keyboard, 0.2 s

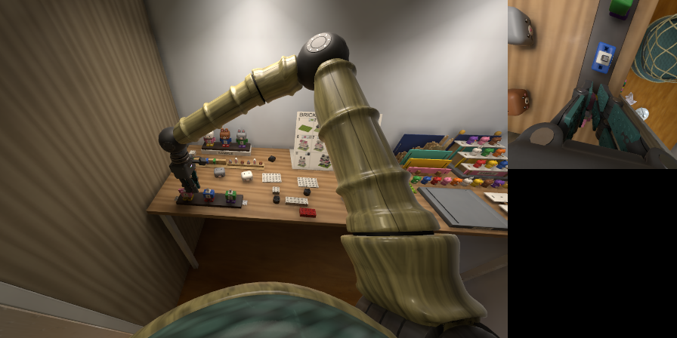R -259 530 487, 4 100 0, -7 0 -100, 12. Base. Head -16 41. Camera 1376, 0 66 75, 100 0 0

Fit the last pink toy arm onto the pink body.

> f5 x12
